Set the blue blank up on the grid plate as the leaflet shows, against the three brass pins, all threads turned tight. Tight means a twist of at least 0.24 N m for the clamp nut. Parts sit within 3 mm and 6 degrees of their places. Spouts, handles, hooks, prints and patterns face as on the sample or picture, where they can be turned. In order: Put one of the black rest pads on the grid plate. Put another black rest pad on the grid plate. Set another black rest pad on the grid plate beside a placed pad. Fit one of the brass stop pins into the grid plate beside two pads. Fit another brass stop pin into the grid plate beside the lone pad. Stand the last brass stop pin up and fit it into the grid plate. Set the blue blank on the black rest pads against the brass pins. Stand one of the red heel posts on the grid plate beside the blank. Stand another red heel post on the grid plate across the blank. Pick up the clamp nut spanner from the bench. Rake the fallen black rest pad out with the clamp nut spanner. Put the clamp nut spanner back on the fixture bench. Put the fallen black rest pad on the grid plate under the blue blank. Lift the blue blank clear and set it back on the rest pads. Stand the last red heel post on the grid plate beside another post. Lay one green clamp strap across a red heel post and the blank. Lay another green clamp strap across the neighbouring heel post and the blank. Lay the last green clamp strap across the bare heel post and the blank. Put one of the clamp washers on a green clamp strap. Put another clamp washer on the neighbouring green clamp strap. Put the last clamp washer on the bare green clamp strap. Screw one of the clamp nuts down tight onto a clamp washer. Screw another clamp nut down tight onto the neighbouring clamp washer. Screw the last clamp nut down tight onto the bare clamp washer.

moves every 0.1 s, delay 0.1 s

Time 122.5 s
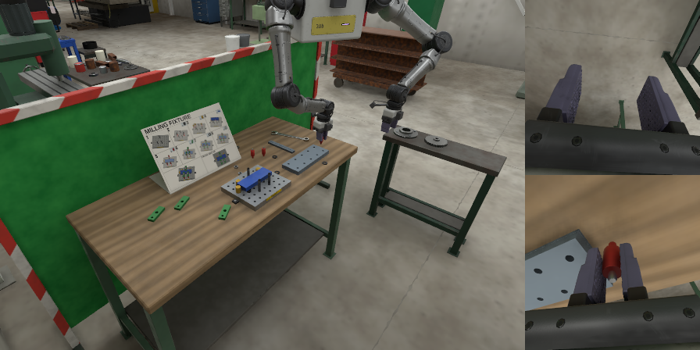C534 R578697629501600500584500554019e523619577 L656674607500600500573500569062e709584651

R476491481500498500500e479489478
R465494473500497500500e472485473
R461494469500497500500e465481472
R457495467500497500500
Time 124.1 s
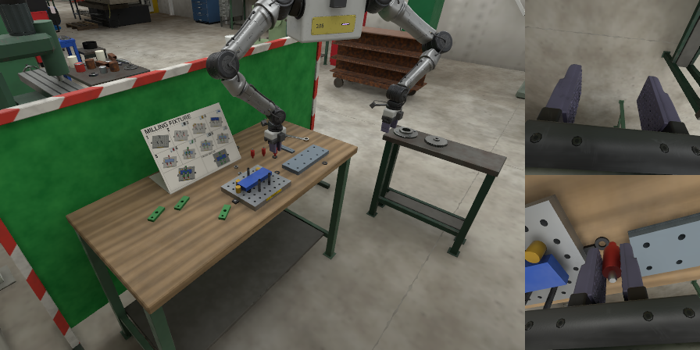C534 R509686575501600501573499568019e458578560 L656674607500600500573500569062e709584651

R457494468499497500500
R458494466499497500500e480476507
R458495467500497500500e482479508
R459495469500497500500e484482509
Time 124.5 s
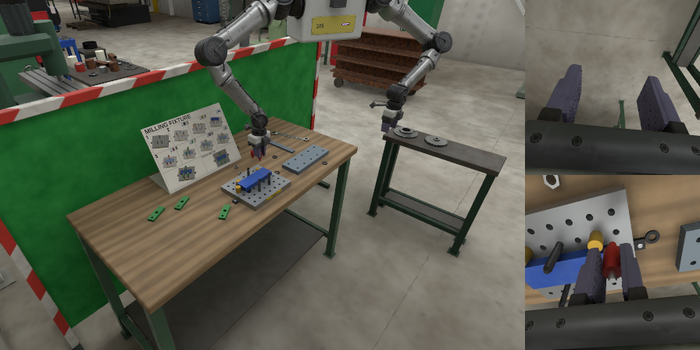C534 R491684561501600500570499571019e449567563 L656674607500600500573500568062e709584651

R462495470500497500500e489485506
R470501476500498501500
R479508483499498501500
R490520492e506514499
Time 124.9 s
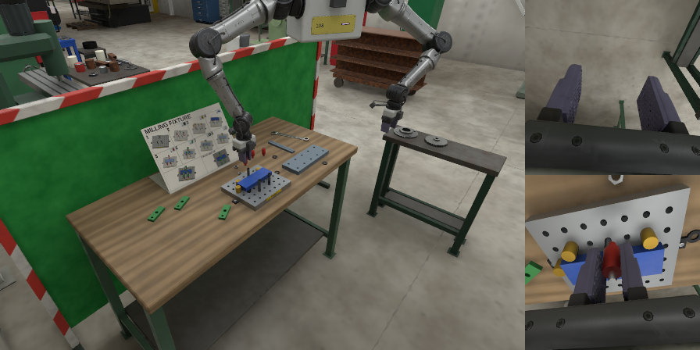C534 R478684551501600500567500574019e447563564 L656674607500600500573500569062e709584651

R497528498e511522499
R501525501e512520497
R501516500500500500500e509513497
R499508500e505507498
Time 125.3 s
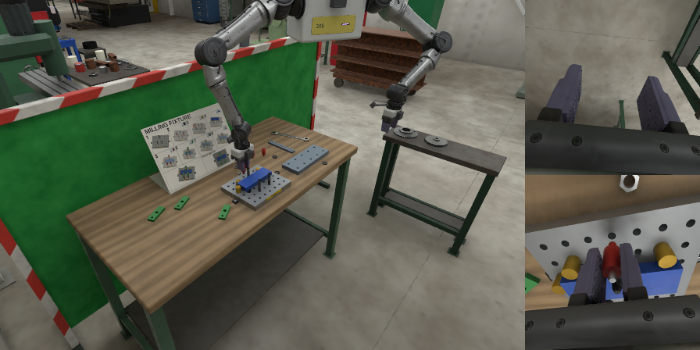C534 R477694550501600500567500574019e451571563 L656674607500600500573500569062e709584651

Re501502500
hold
hold
R500500499
R500501499
